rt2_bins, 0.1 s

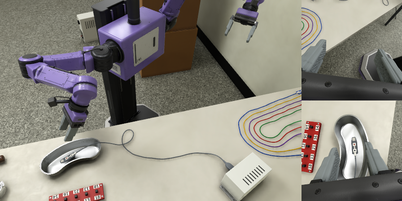R 222 -580 968, -16 -53 -83, -96 29 0, 50. L 494 240 1111, 10 -75 -65, -99 -15 3, 94. Base. Camera 782 -755 1672, -44 53 -73, 77 64 0

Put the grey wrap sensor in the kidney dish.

1 128 128 128 128 128 128 119 128 128 128 128 128 128 0 128 128 128
